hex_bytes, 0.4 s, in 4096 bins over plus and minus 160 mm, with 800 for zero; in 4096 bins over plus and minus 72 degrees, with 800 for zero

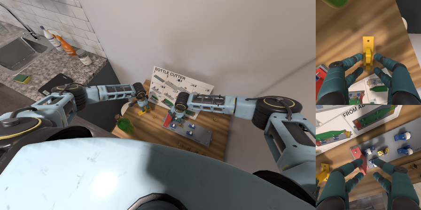R 121 671 248, -1 100 1, 68 1 -74, 22, tips 19 -19 131, 19 19 131, -19 19 131, -19 -19 131. L -108 720 344, 0 100 1, -52 0 86, 24, tips 18 20 131, 19 -20 131, -19 -20 131, -19 20 131. Base. Camera 804, 0 90 45, 100 0 0

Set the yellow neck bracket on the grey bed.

800800800800800800CCB8008008008008008008008008008008008008097F691A803805801C97800800800800800800800800800800800800800800800
